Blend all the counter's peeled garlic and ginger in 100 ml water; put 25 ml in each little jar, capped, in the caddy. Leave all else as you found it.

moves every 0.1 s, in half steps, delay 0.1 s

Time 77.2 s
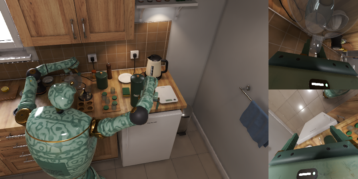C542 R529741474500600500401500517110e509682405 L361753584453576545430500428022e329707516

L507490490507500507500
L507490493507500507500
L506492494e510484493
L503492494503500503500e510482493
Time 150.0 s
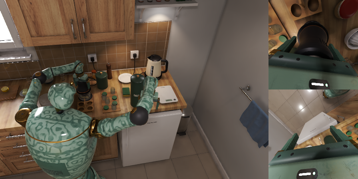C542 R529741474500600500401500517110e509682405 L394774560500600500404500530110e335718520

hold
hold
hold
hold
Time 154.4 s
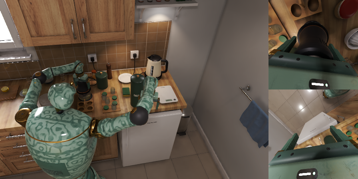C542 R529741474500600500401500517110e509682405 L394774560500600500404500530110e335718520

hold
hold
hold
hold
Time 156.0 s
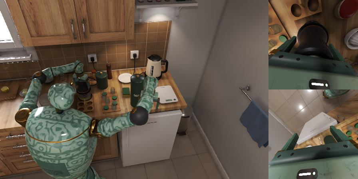C542 R529741474500600500401500517110e509682405 L394774560500600500404500530110e335718520

hold
L500508500
L500496500
L500484500
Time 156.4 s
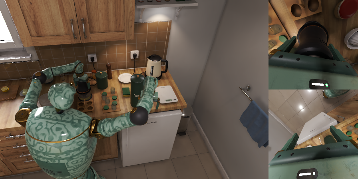C542 R529741474500600500401500517110e509683405 L394773560500600500404500530110e335717520

L500478500
L500484500
hold
hold
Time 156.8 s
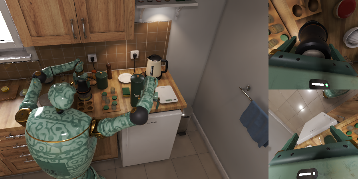C542 R529741474500600500401500517110e509682405 L394770560500600500405500530110e335715520

hold
hold
hold
hold
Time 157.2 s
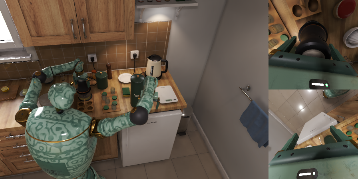C542 R529741474500600500401500517110e509682405 L394770560500600500405500530110e335715520

hold
hold
hold
L499500499500500500460
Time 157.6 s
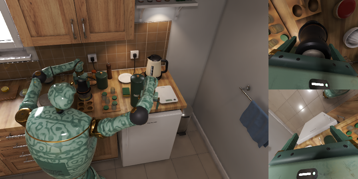C542 R529741474500600500401500517110e509682405 L394770560500600500405500530110e335715520

L499500499500500500460
L499500499500500500460
L500500500500500500490
L500500500500500500490
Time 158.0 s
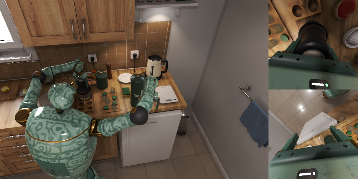C542 R529741474500600500401500517110e509682405 L394770560500600500405500530081e335715519

L500500500500500500490
L500496500
L499480499
L497458500
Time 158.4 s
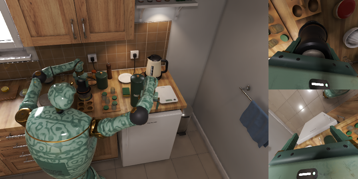C542 R529741474500600500401500517110e509683405 L394769560499600499404500529080e335715519

L489446503501506499500
L476440509501512499500
L450458520501524499500
L426478530503534500500
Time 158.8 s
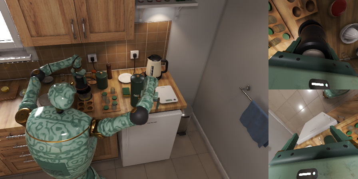C542 R529741474500600500401500517110e509682405 L389760563500600499408500538080e333709518

L413492537501538501500
L413494537500540500500
L415494532500540500500
L416494531503540500500
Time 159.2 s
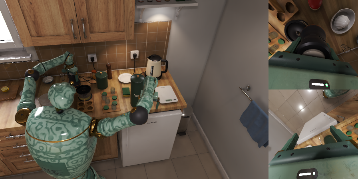C542 R529741474500600500401500517110e509682405 L371760570500600499422500563080e323709516

L413494531503540500500
L412494530501542501500
L412496527500544500500
L413496525500546500500
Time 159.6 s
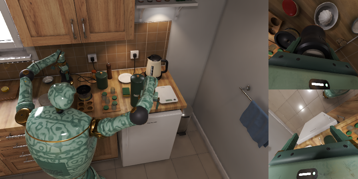C542 R529741474500600500401500517110e509682405 L353760576500600500445500583080e316709515

L412498524501546501500
L411498522501544501500
L411498517503538500500
L411498508503530500500
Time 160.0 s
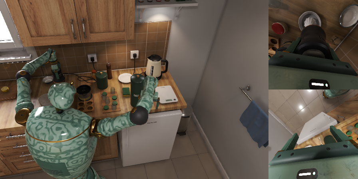C542 R529741474500600500401500517110e509682405 L334761581500600500473500596080e310710513

L408498500501522501500
L410498493500516500500
L412504490500514500500
L413512487500514500500
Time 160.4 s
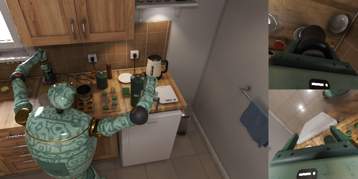C542 R529741474500600500401500517110e509682405 L315762580500600500487500599080e301712509

L415524484501516501500
L421534482501518501500
L427546482500518500500
L435552482500518500500
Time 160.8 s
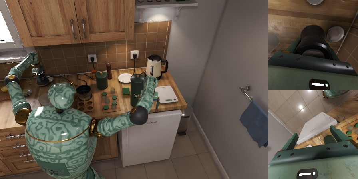C542 R529741474500600500401500517110e509682405 L298770577500600500499500600080e291716505

L451558486500518500500
L472558491500516500500
L489554494500512500500
L500548497500508500500
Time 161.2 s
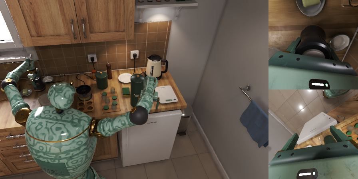C542 R529741474500600500401500517110e509682405 L291784575500600500511500599080e287722503

L501536499
L500526497
L500512497
hold
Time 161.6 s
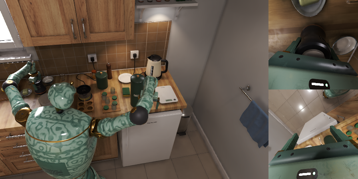C542 R529741474500600500401500517110e509682405 L291789575500600499513501599080e287725504

hold
hold
hold
L499506499503500500500
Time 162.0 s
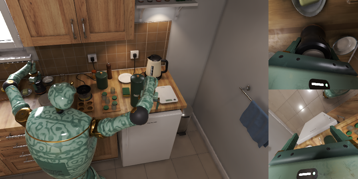C542 R529741474499600500401500517110e509682405 L291789575500600499513501599080e287725504

R499500499501496501500
R500502497506492503500
R500506494508490506500
R502508493510486507500e510522476
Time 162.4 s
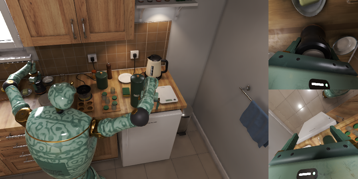C542 R529742473497600503401497512110e511685402 L291789575500600499513501599080e287725504

R500508494514480509500e510526473
R497512497517474509500e515534469
R494516500520470509500e519544468
R490518504524466510500e522552468
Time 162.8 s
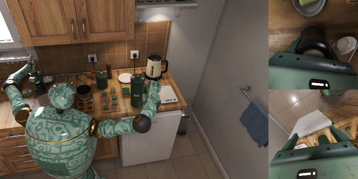C542 R529745473489598514401490494110e514692396 L291789575500600499513501599080e287725504

R486518508527462510500e525560471
R481518515530456508500e527566474
R474518522534450506500
R467516532538444505500
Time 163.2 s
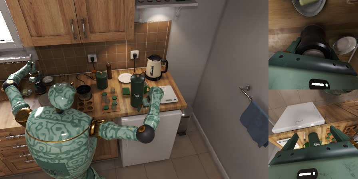C542 R525749476476593529409489461110e520706391 L291789575500600499513501599080e287725504

R458512540541440502500
R451506547542438498500e531576512
R441498551547434494500e531576523
R434488555551432490500e529574533
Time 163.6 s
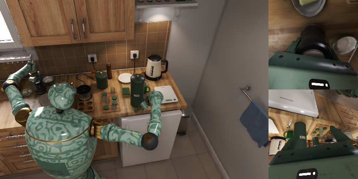C542 R515751485460582542435508424110e526721393 L291789575500600499513501599080e287725504

R425480558553430485500e527562546
R420470558556428480500e526552556
R414460555558426474500e523536564
R411452549558428471500e522524565
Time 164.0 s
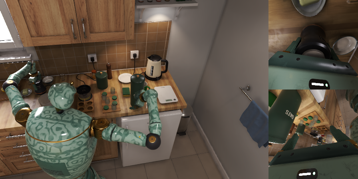C542 R499745497447570548483547413110e531733404 L291789575500600499513501599080e287725504

R407448542559428468500e517510567
R406444535560430464500e513496568
R408446525560432461500e509488567
R411446517559436460500e503480564
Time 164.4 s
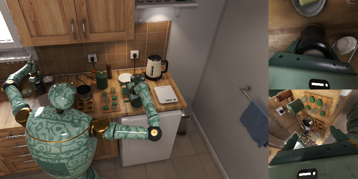C542 R480734505439564547537575446110e534732419 L291789575500600499513501599080e287725504

R416448508557440459500
R421450501555442456500
R428456497552446456500e490438532 Le493504498
R435462496547450457500e487422513
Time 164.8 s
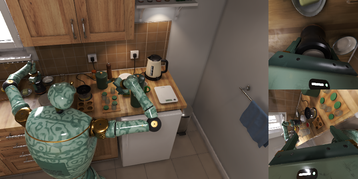C542 R464726506440565546572570496110e533727431 L291789575500600499513501599080e287725504

R438458490550450451500e484414504
R439458486552450447500e480418508
R454470486542460454500e480436505
R468480490532468464500e483452503
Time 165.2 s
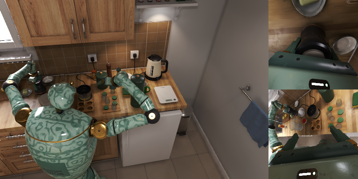C542 R453719504446569549584538540110e530712432 L291789575500600499513501599080e287725504

R475482491529472467500e485456495
R478486491525476471500e485460493
R482488493520480475500e486466491
R486490494516486479500e489474494
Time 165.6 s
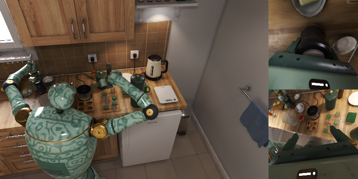C542 R448716503452570553580510559110e526703431 L291789575500600499513501599080e287725504

R490492496512490486500e492482494
R494494497507492490500e494488494
R497498497
R499500499501500499500
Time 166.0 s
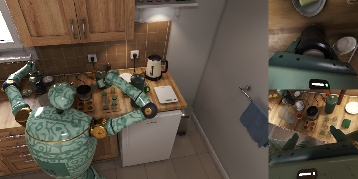C542 R447715502455571554577500564110e525700430 L291789575500600499513501599080e287725504

hold
hold
R473530529500500500460e495498541 L499510499503500500530
R445562558500500500460e489502586
